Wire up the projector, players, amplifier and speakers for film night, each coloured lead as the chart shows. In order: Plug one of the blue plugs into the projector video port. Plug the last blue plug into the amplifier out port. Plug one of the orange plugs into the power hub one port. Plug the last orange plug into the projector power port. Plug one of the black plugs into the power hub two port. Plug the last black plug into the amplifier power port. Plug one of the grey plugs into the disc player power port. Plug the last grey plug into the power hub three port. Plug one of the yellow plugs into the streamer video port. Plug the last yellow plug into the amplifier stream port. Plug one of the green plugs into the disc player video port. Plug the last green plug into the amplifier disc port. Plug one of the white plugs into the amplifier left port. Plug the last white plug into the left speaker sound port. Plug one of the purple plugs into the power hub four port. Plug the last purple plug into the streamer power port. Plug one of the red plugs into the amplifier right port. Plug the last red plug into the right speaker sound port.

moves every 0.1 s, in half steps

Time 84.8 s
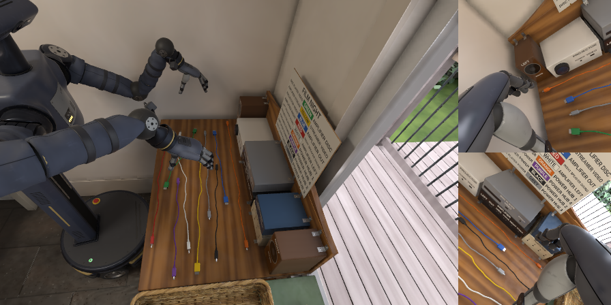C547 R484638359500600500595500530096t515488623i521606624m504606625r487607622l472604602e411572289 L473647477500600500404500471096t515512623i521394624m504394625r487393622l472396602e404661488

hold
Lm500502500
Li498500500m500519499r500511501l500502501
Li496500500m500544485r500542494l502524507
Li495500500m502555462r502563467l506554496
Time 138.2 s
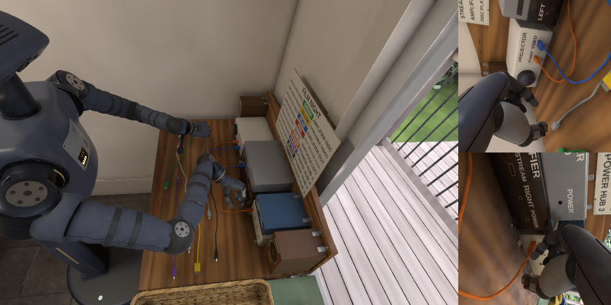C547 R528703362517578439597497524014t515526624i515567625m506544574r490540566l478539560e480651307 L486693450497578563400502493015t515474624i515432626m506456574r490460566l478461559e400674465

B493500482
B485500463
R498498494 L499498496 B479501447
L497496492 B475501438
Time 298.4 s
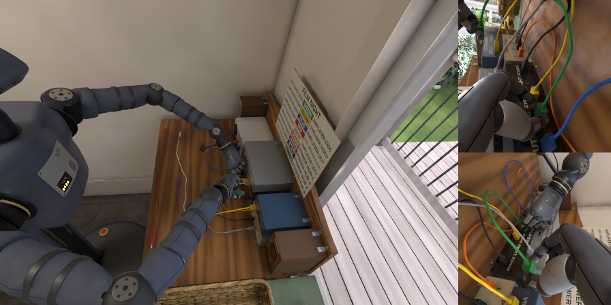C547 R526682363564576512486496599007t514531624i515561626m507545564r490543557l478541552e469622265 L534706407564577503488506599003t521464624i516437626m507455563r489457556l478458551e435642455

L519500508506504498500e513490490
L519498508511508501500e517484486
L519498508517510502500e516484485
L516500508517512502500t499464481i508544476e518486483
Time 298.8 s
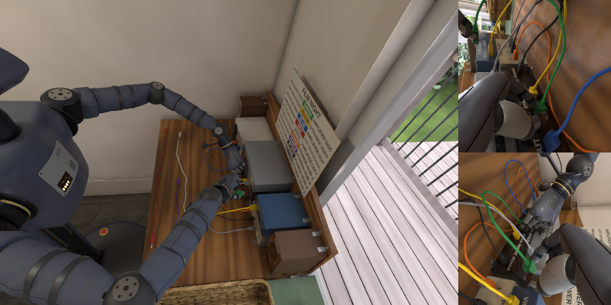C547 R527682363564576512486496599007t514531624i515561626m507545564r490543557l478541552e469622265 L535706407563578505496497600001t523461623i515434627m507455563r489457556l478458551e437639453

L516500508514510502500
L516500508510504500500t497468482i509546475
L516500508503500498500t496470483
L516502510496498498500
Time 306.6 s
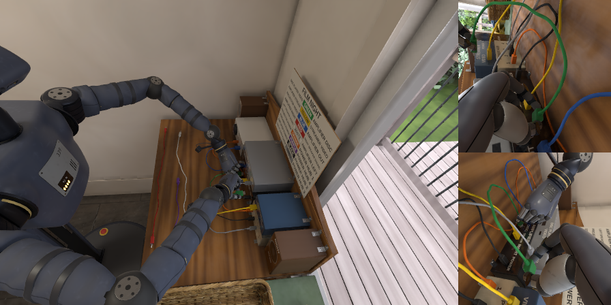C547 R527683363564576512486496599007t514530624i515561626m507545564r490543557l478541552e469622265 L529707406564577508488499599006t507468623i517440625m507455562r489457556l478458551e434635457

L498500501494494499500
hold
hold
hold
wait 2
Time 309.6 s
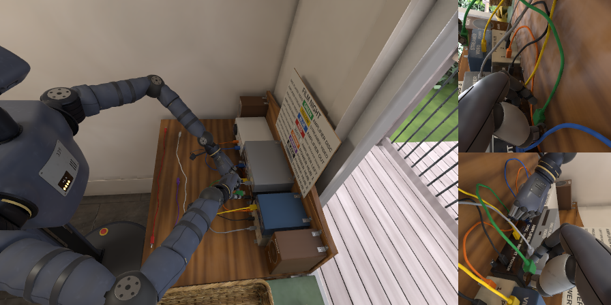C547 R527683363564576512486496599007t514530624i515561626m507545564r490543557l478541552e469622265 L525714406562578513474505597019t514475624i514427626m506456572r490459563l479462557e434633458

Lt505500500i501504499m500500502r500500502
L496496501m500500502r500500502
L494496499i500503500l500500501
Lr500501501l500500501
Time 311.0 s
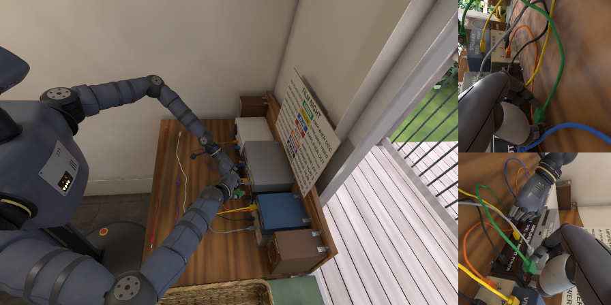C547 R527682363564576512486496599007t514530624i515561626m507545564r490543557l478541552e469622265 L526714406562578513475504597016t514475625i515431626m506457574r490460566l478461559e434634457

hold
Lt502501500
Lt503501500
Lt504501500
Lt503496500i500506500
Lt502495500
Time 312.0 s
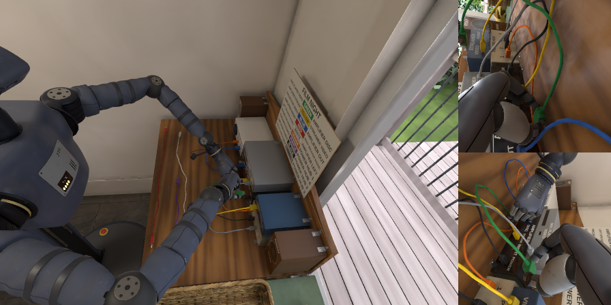C547 R527682363564576512486496599007t514530624i515561626m507545564r490543557l478541552e469622265 L526714406562577513475504597008t513471625i515438626m506457574r490460566l478461559e434634457

Lt502493498i501509497
Lt503482495i503520493m500500497r500500498l501499498
Lt504472490i505529487r500500497
Lt505471489i506530486m500500497r500500497l501499497
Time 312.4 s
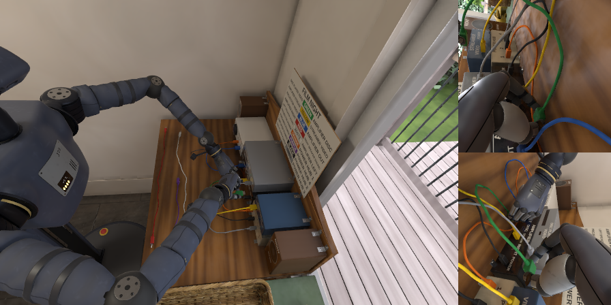C547 R527682363564576512486496599007t514530624i515561626m507545564r490543557l478541552e469622265 L526714406562577513475504597006t513469624i515440626m506456572r490460564l479461558e434634457

Lm500500497r500500497
Lm500500497r500500497l500500498
Lm500500497r500500497l500500498
hold
Lm500500497r500499497l500499498
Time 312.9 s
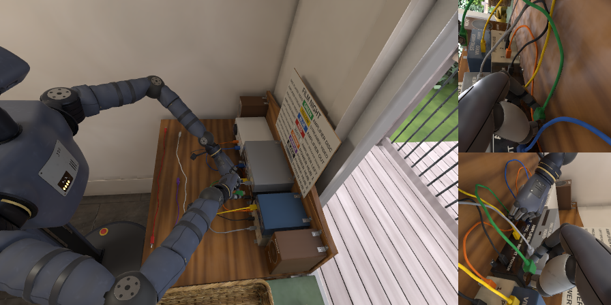C547 R527682363564576512486496599007t514530624i515561626m507545564r490543557l478541552e469622265 L526714406562577513475504597005t514469624i515440626m507456567r490460560l479460554e434634457

hold
hold
L500500503m500500497r500499498l500499498
L500496503501502502500
L501488502501506502500
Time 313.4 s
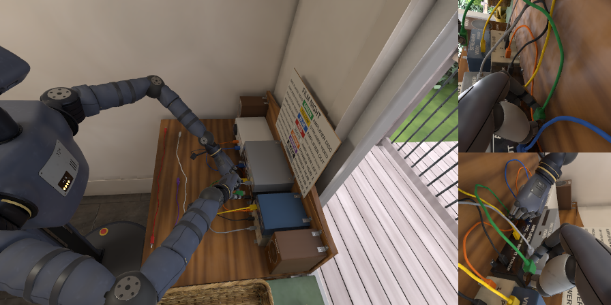C547 R527683363564576512486496599007t514530624i515561626m507545564r490543557l478541552e469622265 L526714406562578513476503597006t514469624i515440626m507456564r490458557l478458552e434634457

L503480500502508499500t503479493i504523491m500499498r500499499e498496504
L507476499503512498500t503486496i503516495e495500504
L513476497504514499500t502486496r500499499e496512501
L516482500504514499500e500518497
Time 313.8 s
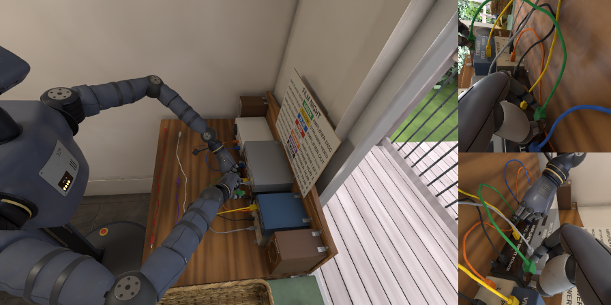C547 R527682363564576512486496599007t514530624i515561626m507545564r490543557l478541552e469622265 L528709406563577509484502599007t514469625i517440627m507455562r490458556l478458551e433635458

L514488499503512500500
L512492498502508499500
L506496498
L502498499500502500500
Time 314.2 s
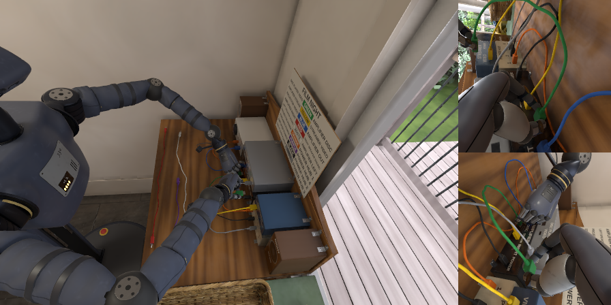C547 R527683363564576512486496599007t514530624i515561626m507545564r490543557l478541552e469622265 L530707406564577506490500599007t514469625i517440627m507455562r490457556l478458551e433637457

L500498500
hold
hold
L502498503
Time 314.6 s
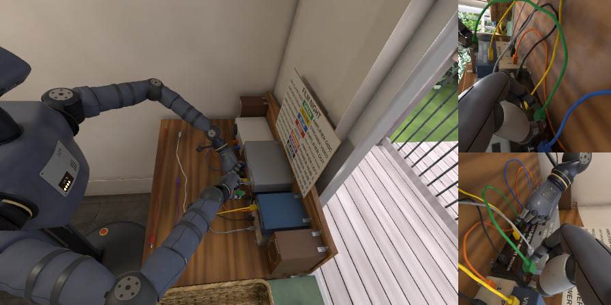C547 R527683363564576512486496599007t514530624i515561626m507545564r490543557l478541552e469622265 L530707406564577506491500600007t514469625i517440627m507455562r490457556l478458551e433637457

L507496505497500500500
L511496504
L510500503
L508500501
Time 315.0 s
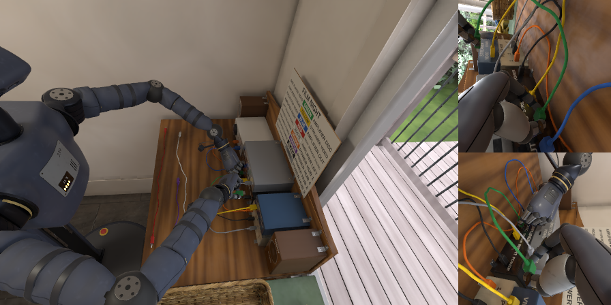C547 R527683363564576512486496599007t514530624i515561626m507545564r490543557l478541552e469622265 L532707406564577505491502600007t514469625i517440627m507455562r490457556l478458551e434639456

L506500501
L508498501
L510498503
L510500503t502482495i502519493
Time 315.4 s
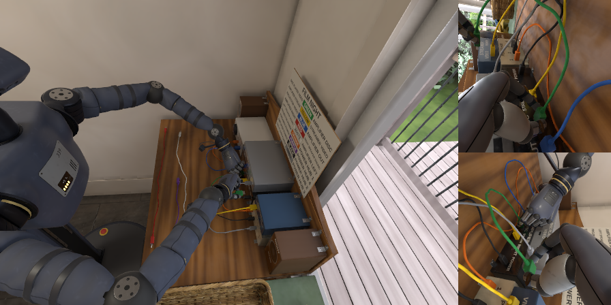C547 R527682363564576512486496599007t514530624i515561626m507545564r490543557l478541552e469622265 L533707406564577505491502600007t515469625i517440627m507455562r490457556l478458551e434640456

Lt502480494i502521492
Lt502477492i503524490
Lt502475491i505526489
Lt503472490i504529487
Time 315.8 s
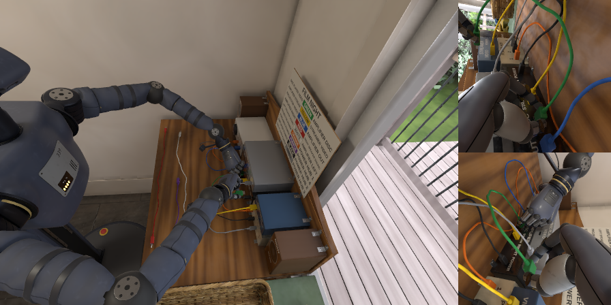C547 R527682363564576512486496599007t514530624i515561626m507545564r490543557l478541552e469622265 L533707407564577505491502600006t515469625i519441627m507455562r490457556l478458551e434640455

Lt503471489i500529486
hold
hold
L508498504504498499500
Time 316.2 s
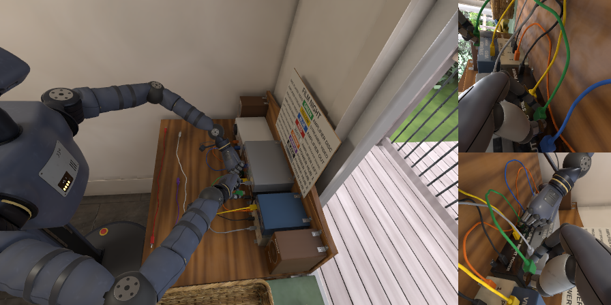C547 R527682363564576512486496599007t514530624i515561626m507545564r490543557l478541552e469622265 L533707407564577505491501600006t514469625i517441626m507455562r490457556l478458551e435640455

L511498504507498499500t505463483i506536480
L511496504507500499500t506462482i507538479
L512498506507500499500i507538478
L515498506t505462481
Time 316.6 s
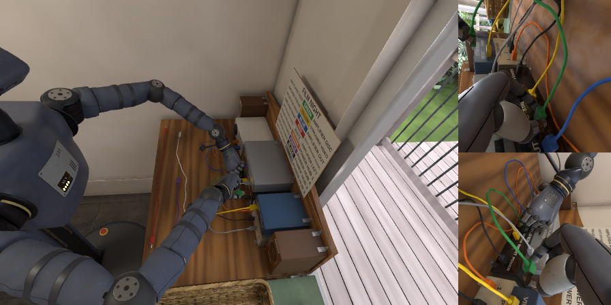C547 R527682363564576512486496599007t514530624i515561626m507545564r490543557l478541552e469622265 L533706406563577508491496600006t516469625i516441626m507455562r490457556l478458551e436637455

L516498508
hold
hold
L512502508t502464483
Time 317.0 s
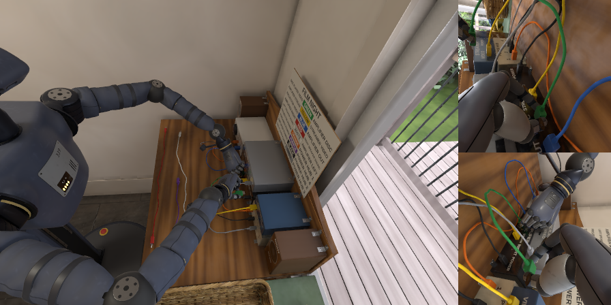C547 R527682363564576512486496599007t514530624i515561626m507545564r490543557l478541552e469622265 L534706406563577508491496600005t517467624i516439626m507455562r490457556l478458551e436637454

hold
hold
L516500510t501463482i508540477
L521500514i508541477
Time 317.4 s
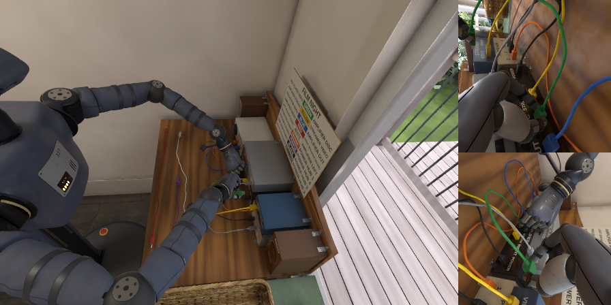C547 R526682363564576512486496599007t514530624i515561626m507545564r490543557l478541552e469622265 L534706406563577508492496600005t517467624i516439626m507455562r490457556l478458551e436637454

L525500516
L528500516t503462481
hold
hold
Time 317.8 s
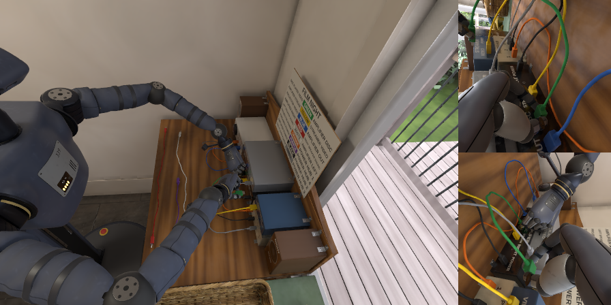C547 R526682363564576512486496599007t514530624i515561626m507545564r490543557l478541552e469622265 L536706407563577508492496600005t518467624i516439627m507455562r490457556l478458551e437639453

hold
hold
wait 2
Rt500510497i502489496 L510502510t501477491i504527489
Rt501512497i503487496 L505504506t500496499i501505499
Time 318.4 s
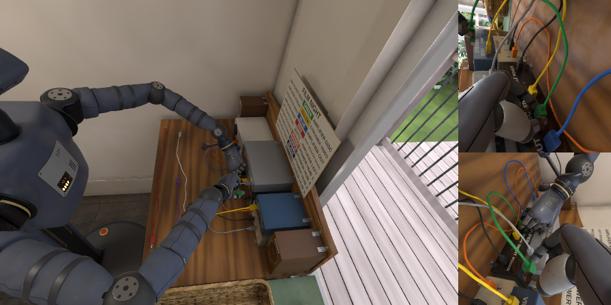C547 R526682363564576512486496599007t513530624i515560626m507545564r490543557l478541552e469622265 L535706407563577508492496600005t518467624i516439627m507455562r490457556l478458551e437639453

Rt501513496i502487496m500500499r500500499 Lt500501500i500499500
Rl500501499 L505502506t500502500i499498500
R493496501t502513496 L498492504t500504500i499498499
R480488501 L487474506t499506500i499495499m500500502r500501501l500501501
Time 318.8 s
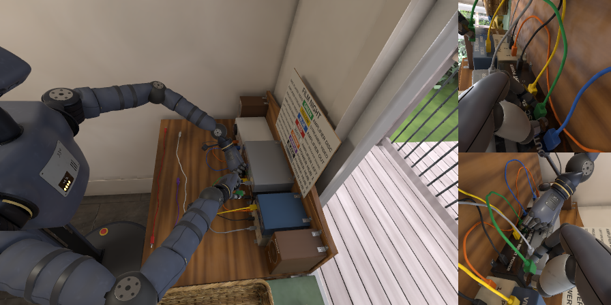C547 R526682363564576512486496599007t513531624i516560626m507545563r490543556l478542551e469622265 L536706408564577509491496599009t518469624i516434627m507455562r490457556l478458551e437638454

R462480507 L466450512t498506500i499494498m500503504r500503503l500500503e476446534
R452478517 L447436520i500497498m500502507r500502506l500501503e465436546
R456484528 L432436531t498502500i500500499m500501508l501503504
R466492537 L424446543i500502500r500500503l501502505
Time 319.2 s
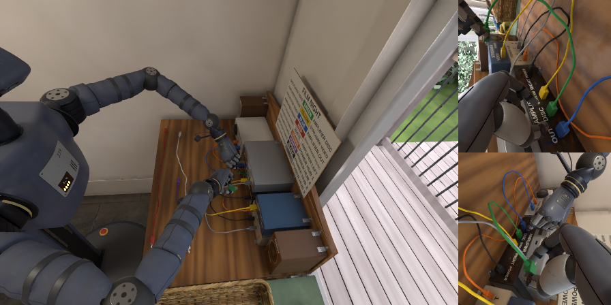C547 R518678366564576512486496599007t513531624i515560626m507545563r490543556l478542551e469622264 L526694412564576509490496599016t516475624i515430625m507457569r490460561l478460555e429626463

R476502550 L421458552t499500500m499499505r500500502l500500503
R484510556 L420468556498498501500m499500502r500500502l500499503e417476550
R492514557 L418478560498496501500m500499502r500500502
R500518558 L419484562498494501500r500500502
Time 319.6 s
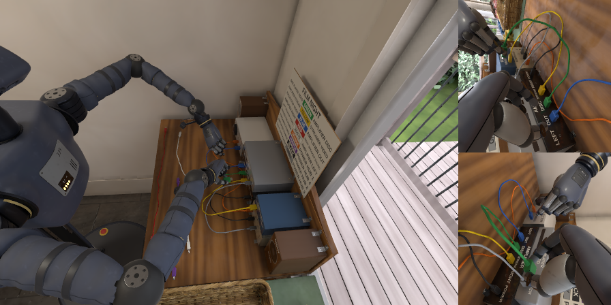C547 R514680378564576512486497599007t513531624i515560626m507545563r490543556l478542551e471625273 L509686424564576510489497599016t515475624i515431625m506457573r490460564l478460559e410621475

R509524562 L419496565497494502500r500500502l501501501
R515526567e505516570 L421504565497494502500
R525530567t503514496i502486495e503512577 L423518564498494501500
R535534564t504517495i503483494 L429528562497494500500
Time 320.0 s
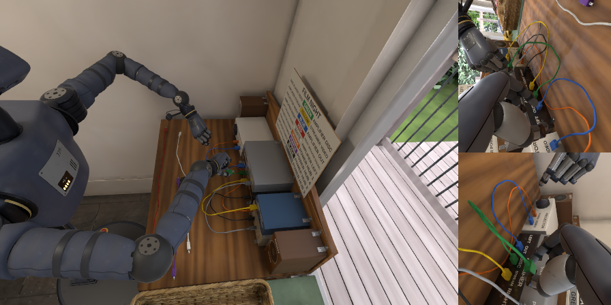C547 R518686392563576512486497599007t513531624i515560626m507545563r490543556l478542551e472629288 L491687438563577512484498599016t515475624i515431625m507456574r490460566l479461560e389623481

R548532551t504520494i503480493 L445542549496494501500
R554524536t504522492i504478491 L464548531498494501500
R548514518t504525491i505476490 L483534514
R533504507t504527490i505474488 L495512504
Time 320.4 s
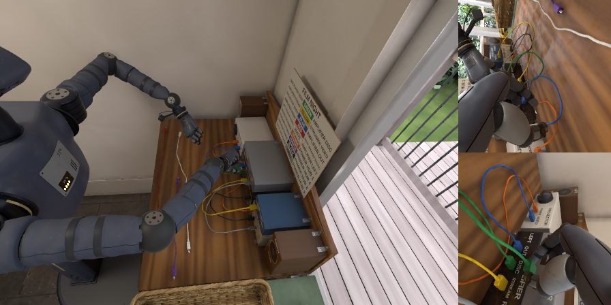C547 R528691400563576512486497599006t513531624i515560626m507545563r490543556l478542551e471631302 L483696445562577513480500598016t515475624i515431625m507456574r490460566l479461560e380626482

R518498501t504524491i505477490
Rt503516495i503485494
Rt503513496i502488496
hold
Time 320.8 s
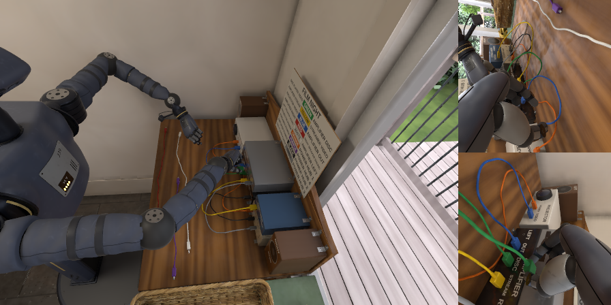C547 R530691401564576512486496599007t513531624i516560625m507545563r490543556l478542551e470632303 L483696446562577513480499598016t515475624i515431625m507456574r490460566l479461560e380626482

hold
R507498499500502503500
R513496500499502506500
R512496503499500506500
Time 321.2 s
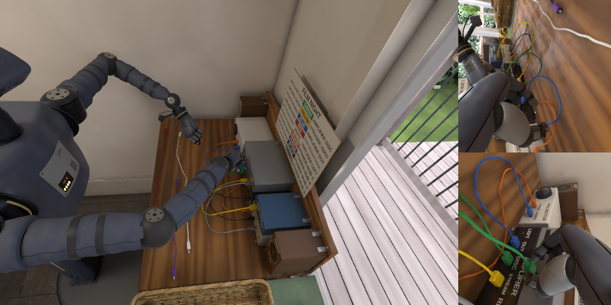C547 R531691401562578511487496599007t514531624i515560626m507545563r490543556l478542551e470632304 L483696445562577513480499598016t515475624i515431625m507456574r490460566l479461560e380626482

R511500501e496518508
R508500501e497518505
R507500499e497516502
R508498501e497514505
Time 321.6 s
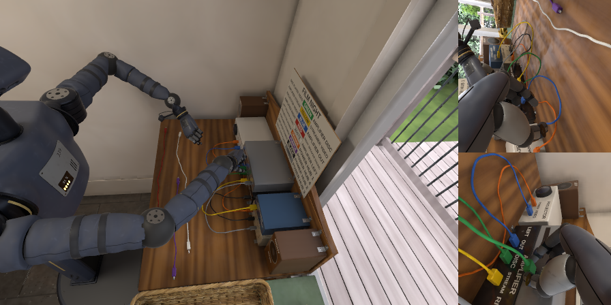C547 R533691401561578511486496599007t514531624i515560626m507545563r490543556l478542551e469636306 L483696445562577513480499598016t515475624i515431625m507456574r490460566l479461560e380625482

R512500498e497514505
hold
Rt501516496i503484495
Rt501518494i503482493
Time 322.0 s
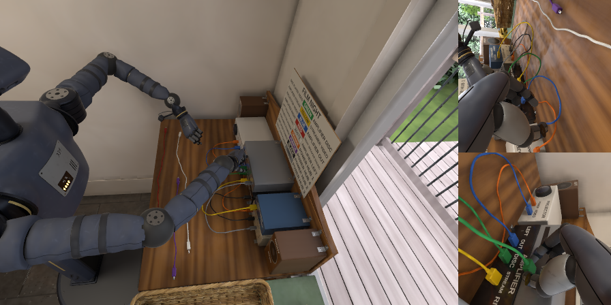C547 R534691401561578511486496599007t515531624i516560626m507545563r490543556l478542551e469638306 L482696446562577513480499598016t515475624i515431625m507456574r490460566l479461560e380626482

Rt501521493i503479492
Rt502523492i504477490
Rt502526491i505475489
Rt503530488i506471486
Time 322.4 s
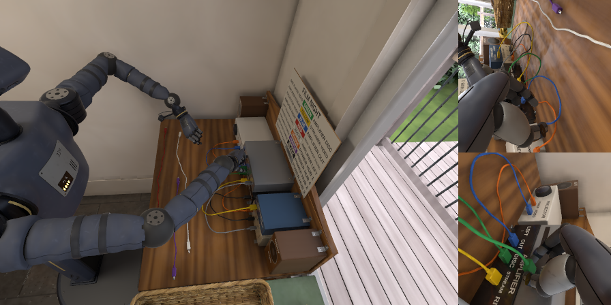C547 R534691401561578512486496599006t515531624i516560625m507545563r490543556l478542551e469638306 L482696446562577513480499598016t515475624i515431625m507456574r490460566l479461560e380626482

R509500495499500498500t504536484i507466482
R510500497496500498500t504536483i507465481
R512500496
R515500496496502498500i507465480
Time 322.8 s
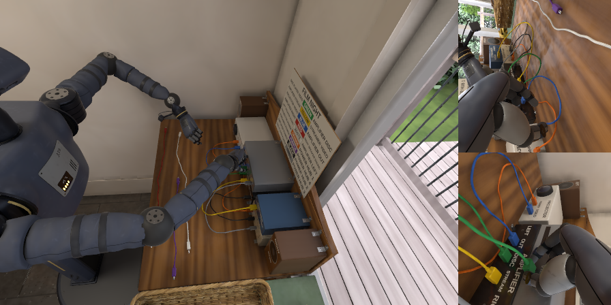C547 R534691401561578510486498599005t515532624i516560626m507545563r490543556l478542551e469637307 L482696446562577513480499598016t515475624i515431625m507456574r490460566l479461560e380626482

R516500495
R516500495
R516502495
hold
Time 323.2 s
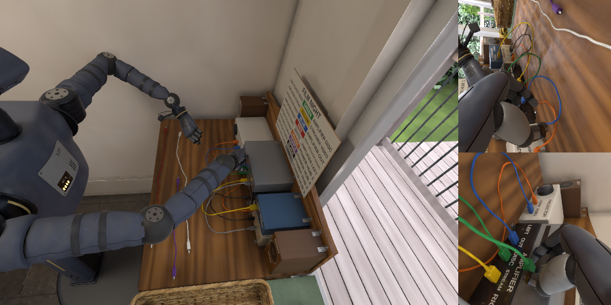C547 R535691401561578509486499599005t515532624i516560625m507545563r490543556l478542551e469637308 L482696446562577513480499598016t515475624i515431625m507456574r490460566l479461560e380626482

hold
R519502492497502500500
R525504490t503537482i507464479
R530504489
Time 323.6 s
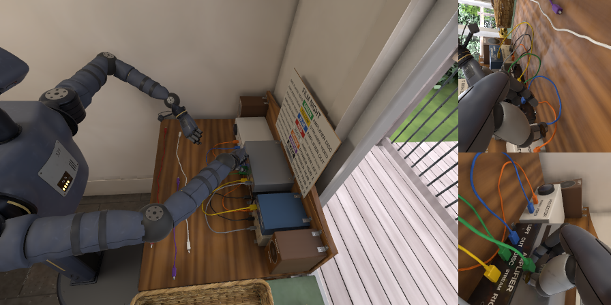C547 R536690401561579509486500599005t515532624i516560625m507545563r490543556l478542551e468637310 L482695446562577513480499598016t515475624i515431625m507456574r490460566l479461560e380626482

R528506488i507463479
R526506487
Rt504536482
hold
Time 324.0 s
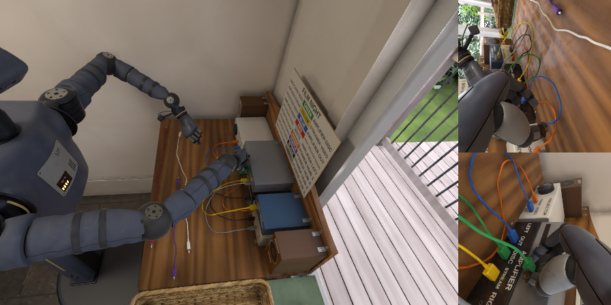C547 R536690401561579509485500599005t516533624i516560626m507545563r490543556l478542551e468638311 L482695446562577513480499598016t515475624i515431625m507456574r490460566l479461560e380625482

hold
R515506490t501519493i503479492
R509506493t499500500i500499500
R509506493499502498500t500498500i500501500
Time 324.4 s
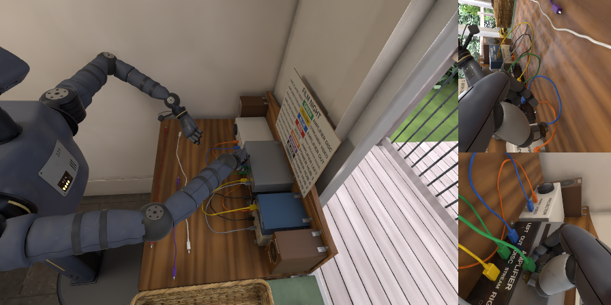C547 R537690401561578508486500599007t516532624i516563626m507545563r490543556l478542551e468638310 L482696446562577513480499598016t515475624i515431625m507456574r490460566l479461560e380626482

R509504493t500497500i500502500
R502490493t500496500i500501499
R493470491t500494500i500503499m500499503r500499502l500499501 L497498500500498500500
R481444482t499495501i499503499m500499507r500497503l501497503 L494498502500488500500
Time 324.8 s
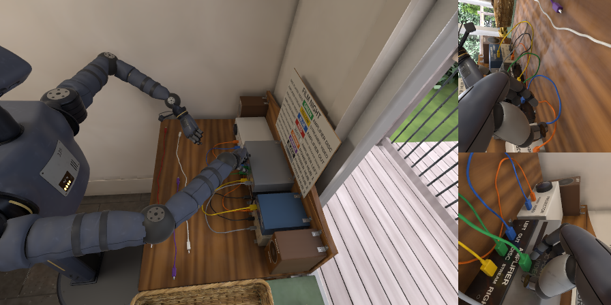C547 R536687400562578508487501599014t516527624i516567626m507544564r490542557l478541551e469636308 L483696446562577514479499598016t515475624i515431625m507456574r490460566l479461560e380626482

R468430469m500498507r500498506l500499504 L491498505500476500500
R461434457t499499500i499501500m499499507r500499504l500499503e517442428 L488498507499470498500
R459450446m499500505l501499506 L485498510499470498500
R457464437i500499500m500500502r500500502 L480498511500470500500
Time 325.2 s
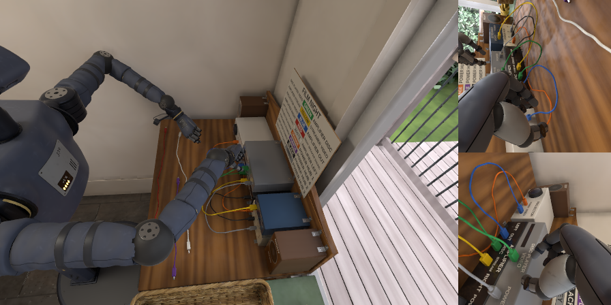C547 R528674390562578508487501599016t515525624i515569625m506543573r490540562l479539557e472625293 L479696448558577526459500591016t515475624i515431625m507456574r490460566l479461560e376624482

R454478426m500501502r500500502 L478498515500470500500
R452486421r500500502 L478496517499468498500
R450494412498504501500r500500502 L475496520499468498500
R449502407498510501500r500500502e482494404 L473496521500468500500
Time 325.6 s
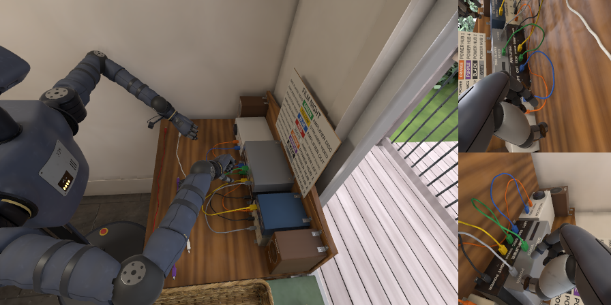C547 R518671372562578506489501599016t515525624i515569625m506544574r490540564l479539559e471621273 L474695452551577538439501579016t515475624i515431625m507456574r490460566l479461560e370625482

R449512407500522500500r500500502e479506412 L473498524500470500500e471506495
R451518409501534502500 L473500524499470498500e471508495
R453520409501538502500 L473502524499470498500e469508494
R456522410500536500500 L473500524500472500500
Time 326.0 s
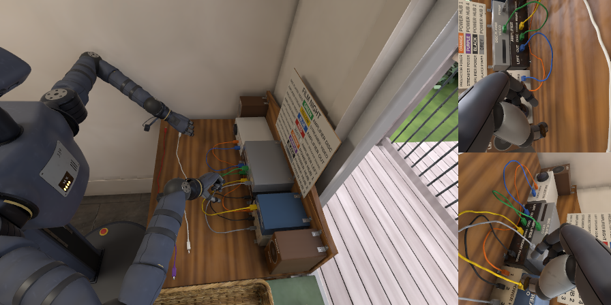C547 R507675352562578493512500599016t515525624i515569625m506544574r490540566l479539559e466624255 L468695458542577548423502564016t515475624i515431625m507456574r490460566l479461560e363626481

R455528408500536500500 L472500522500472500500
R456530410500538500500 L472502522500472500500
R457532411500538500500 L473502521500472500500
R460534414499538498500 L475506523500472500500
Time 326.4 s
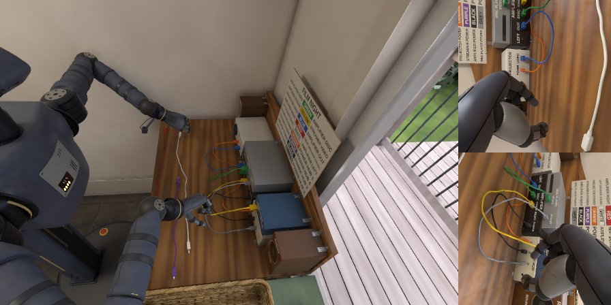C547 R498681332558578477538499592016t515525624i515569625m506544574r490540566l479539559e458631243 L461696463531577555412502547016t515475624i515431625m507456574r490460566l479461560e359627480

R462534417499538498500e471520464 L476506521500470500500
R466534422500538500500 L478508520500470500500
R470532430500538500500 L479510519500472500500
R472532436500536500500 L481512518500472500500
